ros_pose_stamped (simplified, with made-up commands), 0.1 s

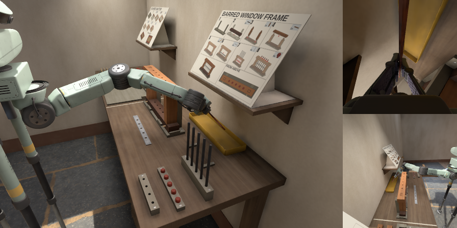R 952 -80 153, 61 57 -55, -71 8 -70, 5. Base. Camera 444 -871 622, 33 81 -48, 93 -38 0
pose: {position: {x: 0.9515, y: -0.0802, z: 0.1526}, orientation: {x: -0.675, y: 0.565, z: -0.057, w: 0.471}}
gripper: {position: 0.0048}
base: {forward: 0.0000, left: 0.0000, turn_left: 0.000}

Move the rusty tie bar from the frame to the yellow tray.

pose: {position: {x: 0.9865, y: -0.0702, z: 0.1086}, orientation: {x: -0.665, y: 0.599, z: -0.030, w: 0.445}}
gripper: {position: 0.0003}
